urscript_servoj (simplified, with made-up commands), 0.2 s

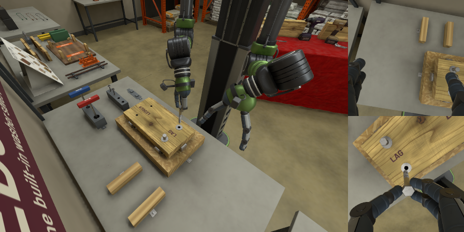R joints -38 10 101 13 -74 161, 459 109 1058, 0 -1 -100, -52 -85 1, 11, tips 0 -13 145, 12 15 147, -12 14 146. L joints 28 1 121 50 -107 79, 509 328 1132, 47 4 -88, 9 -100 0, 126, tips 0 75 145, 12 -73 147, -12 -74 147. Torso joints 812. Base. Camera 834 429 1525, -49 -47 -73, -71 71 2
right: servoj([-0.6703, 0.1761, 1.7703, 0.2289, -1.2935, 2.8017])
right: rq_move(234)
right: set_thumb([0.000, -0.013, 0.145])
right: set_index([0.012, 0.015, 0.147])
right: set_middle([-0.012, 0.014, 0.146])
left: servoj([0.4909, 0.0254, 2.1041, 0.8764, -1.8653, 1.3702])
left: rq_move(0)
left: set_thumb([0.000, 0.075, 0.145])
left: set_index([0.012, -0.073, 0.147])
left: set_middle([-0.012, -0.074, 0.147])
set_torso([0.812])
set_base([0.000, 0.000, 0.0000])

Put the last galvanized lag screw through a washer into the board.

right: servoj([-0.6639, 0.1524, 1.7318, 0.2380, -1.2282, 2.7903])
right: rq_move(255)
right: set_thumb([0.000, 0.002, 0.138])
right: set_index([0.012, 0.001, 0.141])
right: set_middle([-0.012, 0.002, 0.142])
left: set_index([0.012, -0.074, 0.146])
set_base([0.000, 0.000, -0.0001])
